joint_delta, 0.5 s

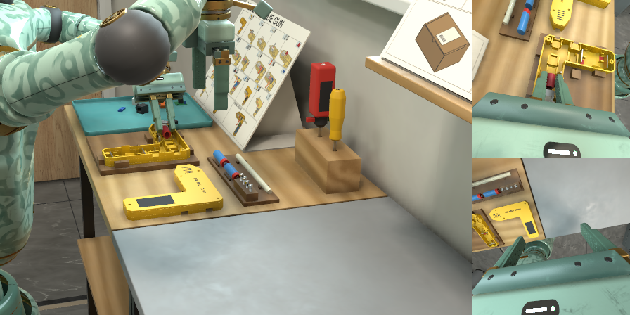R joints 146 57 -100 115 -106 128 -167, 441 -262 261, 0 1 -100, 0 -100 -1, 110. L joints 83 67 -75 116 -88 68 -70, 471 181 52, -1 -67 -74, -100 1 0, 18. Torso joints 179. Base. Camera 95 -1418 616, 30 88 -36, 95 -32 2

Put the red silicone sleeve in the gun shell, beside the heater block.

L495498498500497494502498 B500500500
